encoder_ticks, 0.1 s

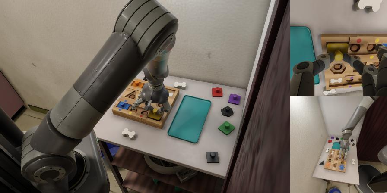R joints 3 46 40 120 -53 32 -71, 435 281 81, -4 15 -99, -67 73 14, 16, tips 0 -21 175, 30 97 176, 0 18 177, -30 94 176. Torso joints 883. Base. Camera 234 -392 914, 16 67 -72, 93 -36 -12
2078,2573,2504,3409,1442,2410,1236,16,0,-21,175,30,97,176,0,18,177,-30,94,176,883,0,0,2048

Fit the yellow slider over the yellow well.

2060,2566,2489,3414,1430,2397,1255,1,0,-8,170,30,97,176,0,0,169,-30,94,176,883,0,0,2048
